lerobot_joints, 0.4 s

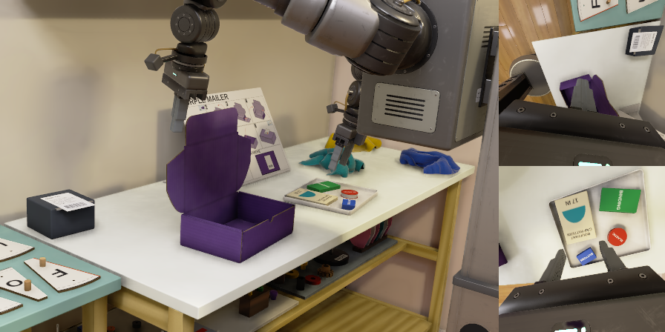R joints 92 62 -124 117 -49 -24 -46, 448 -397 925, 26 3 -97, 7 -100 -1, 63. L joints 116 37 -116 123 -70 3 60, 486 258 1112, 17 1 -99, 91 -39 16, 0. Torso joints 845. Camera -382 1250 1390, 55 -80 -26, -81 -58 6
{"right_j1.pos": 91.9, "right_j2.pos": 61.8, "right_j3.pos": -124.1, "right_j4.pos": 117.3, "right_j5.pos": -48.9, "right_j6.pos": -23.8, "right_j7.pos": -45.7, "right_grip.pos": 57, "left_j1.pos": 116.4, "left_j2.pos": 37.3, "left_j3.pos": -115.8, "left_j4.pos": 122.7, "left_j5.pos": -70.3, "left_j6.pos": 2.7, "left_j7.pos": 59.8, "left_grip.pos": 0, "t1.pos": 844.7}

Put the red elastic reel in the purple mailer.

{"right_j1.pos": 84.5, "right_j2.pos": 73.1, "right_j3.pos": -120.9, "right_j4.pos": 107.8, "right_j5.pos": -38.0, "right_j6.pos": -19.9, "right_j7.pos": -67.3, "right_grip.pos": 57, "left_j1.pos": 116.0, "left_j2.pos": 37.2, "left_j3.pos": -115.9, "left_j4.pos": 122.6, "left_j5.pos": -70.2, "left_j6.pos": 2.4, "left_j7.pos": 59.5, "left_grip.pos": 0, "t1.pos": 846.0}
